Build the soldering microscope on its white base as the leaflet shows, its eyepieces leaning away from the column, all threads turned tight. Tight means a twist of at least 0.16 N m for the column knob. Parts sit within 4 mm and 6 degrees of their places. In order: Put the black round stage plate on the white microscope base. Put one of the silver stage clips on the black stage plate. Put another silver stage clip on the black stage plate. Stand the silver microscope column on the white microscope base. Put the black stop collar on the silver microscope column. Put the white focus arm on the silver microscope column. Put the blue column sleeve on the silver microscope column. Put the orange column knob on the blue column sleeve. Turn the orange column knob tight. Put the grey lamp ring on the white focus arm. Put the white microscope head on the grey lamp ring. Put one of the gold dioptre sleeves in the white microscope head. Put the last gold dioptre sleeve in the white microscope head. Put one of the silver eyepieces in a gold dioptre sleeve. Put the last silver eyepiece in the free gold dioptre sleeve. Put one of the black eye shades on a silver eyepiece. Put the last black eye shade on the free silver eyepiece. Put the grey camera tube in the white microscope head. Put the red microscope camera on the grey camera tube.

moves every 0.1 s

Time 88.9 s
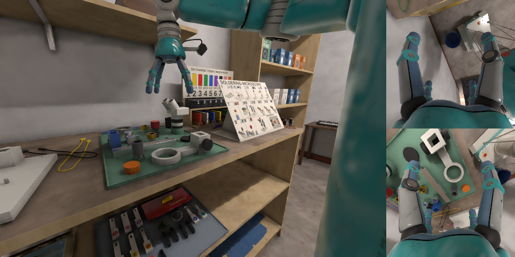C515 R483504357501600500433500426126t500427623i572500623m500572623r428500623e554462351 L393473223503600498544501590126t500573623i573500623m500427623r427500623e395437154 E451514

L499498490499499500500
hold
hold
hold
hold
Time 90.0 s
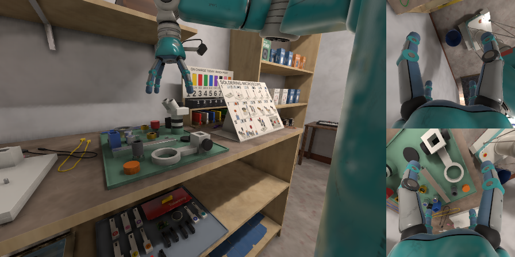C515 R483504357501600500433500426126t500427623i572500623m500572623r428500623e554461351 L393473220503600497543501590126t500573623i573500623m500427623r427500623e395437152 E451514

R500496500e500500501 L501497499e497502500
R500489499e499498501 L501490499e491505503
R501481499e499494501 L501481499e487505506
R501475499e498490501 L501476499e487503508
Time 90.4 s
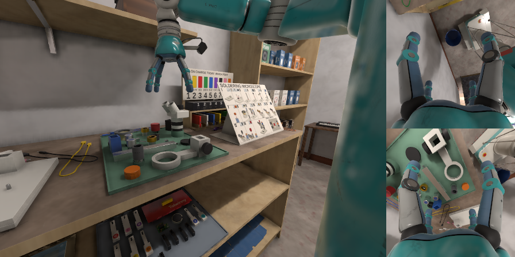C515 R483503357500600500433500426126t500427623i572500623m500572623r428500623e553465351 L393472220503600497543501590126t500573623i573500623m500427623r427500623e392443153 E451514

R501475500e498488501 L500475500e489500508
R501479500e498488501 L500479500e491497508
R500481500e499488501 L500481500e491497507
R500486499e499489501 L501486499e494494504
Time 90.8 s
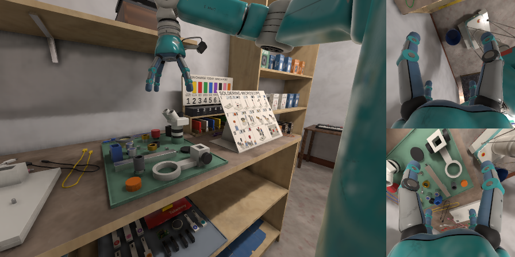C515 R483503357500600500433500426126t500427623i572500623m500572623r428500623e552468351 L393472220503600497543501590126t500573623i573500623m500427623r427500623e387451157 E451514

Re500496501
L501498500
hold
hold
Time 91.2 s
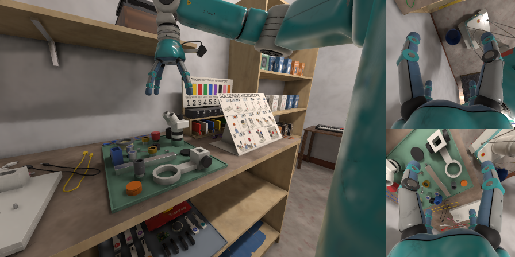C515 R483505357501600500433500426126t500427623i572500623m500572623r428500623e552469352 L393474220503600497543501590126t500573623i573500623m500427623r427500623e387452157 E451514

hold
B500500499
R501498500 B497500493
B493500482
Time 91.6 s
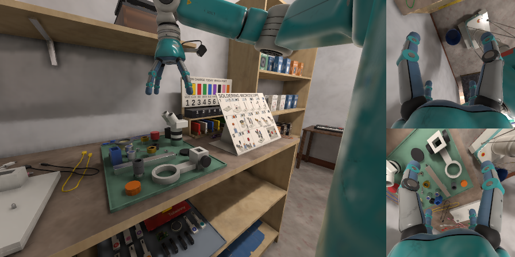C515 R483505357501600500433500426126t500427623i572500623m500572623r428500623e552469352 L392474220504600497543501590126t500573623i573500623m500427623r427500623e387452156 E451514

B489500469
B485499458
R502498499 B481498448
R502499500 L500499500 B478498436
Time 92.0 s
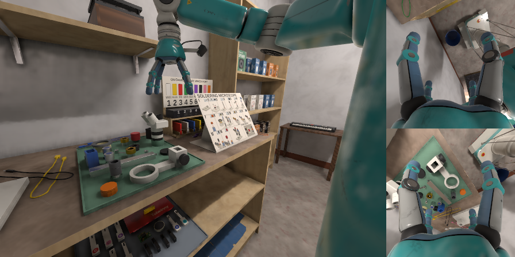C515 R483505357501600500433500426126t500427623i572500623m500572623r428500623e549469353 L393473220503600497543501590126t500573623i573500623m500427623r427500623e387452156 E451514

L500499501 B475497424
B472496414
R501498499 B471495403
L501499500 B471493396
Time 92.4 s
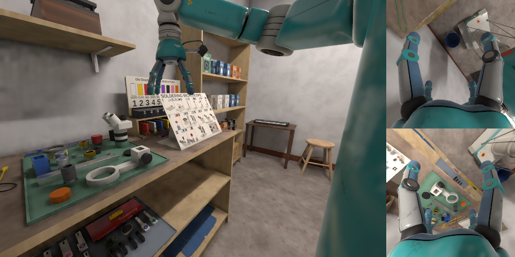C515 R483505358501600500433500426126t500427623i572500623m500572623r428500623e548469354 L392473221503600497543501590126t500573623i573500623m500427623r427500623e387452155 E451514

R501499501 B471492394
B471491395
B473488400
B475486407
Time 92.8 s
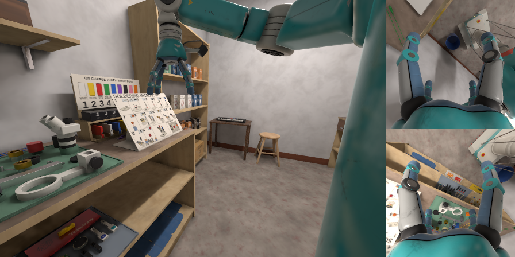C515 R483505358501600500433500426126t500427623i572500623m500572623r428500623e549469354 L393473221503600497543501590126t500573623i573500623m500427623r427500623e387452156 E451514

B478484413
B483483422
B487481432
R498499500 B492480442
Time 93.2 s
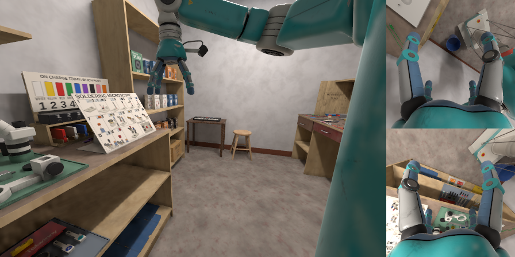C515 R483505358500600500433500426126t500427623i572500623m500572623r428500623e551469353 L393473221503600497543501590126t500573623i573500623m500427623r427500623e387452157 E451514

L500499499 B497479454
B504478474
R498500500 B513477497
L499499500 B525477524
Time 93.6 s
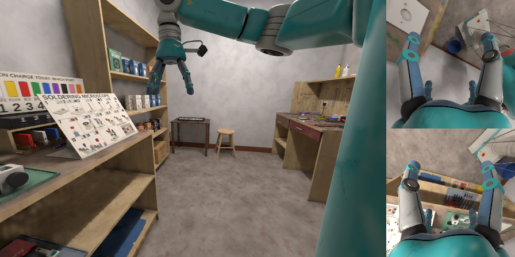C515 R483505358500600500433500426126t500427623i572500623m500572623r428500623e553469351 L393473221503600497543502590126t500573623i573500623m500427623r427500623e387452157 E451514

R496500500 L497500499 B537478546
R496499500 L497500499 B547480559
R497499500 B555482568
B561485572
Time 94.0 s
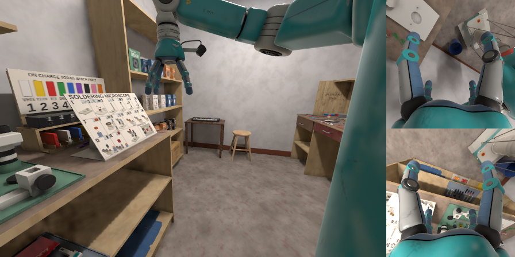C515 R482504357500600500433500426126t500427623i572500623m500572623r428500623e556469349 L393473220503600497543501590126t500573623i573500623m500427623r427500623e388452157 E451514

B566488575
L499500499 B567491576
L500499499500499500500 B565493574
B560495569
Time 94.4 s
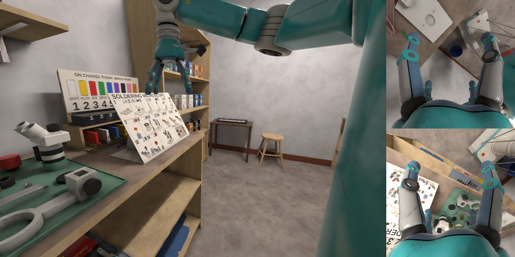C515 R482505357501600500433500426126t500427623i572500623m500572623r428500623e556469349 L393473220503600497542502591126t500573623i573500623m500427623r427500623e388452156 E451514

B554497563
L501499498 B545499554
B534501541
B520502526
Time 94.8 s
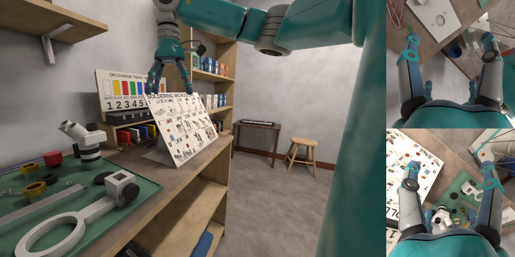C515 R482505357501600500433500426126t500427623i572500623m500572623r428500623e555469350 L393474220504600497542502591126t500573623i573500623m500427623r427500623e388452157 E451514

R504497497 L504497498
R505497497 L504497498501501500500
hold
L499500501500500500500
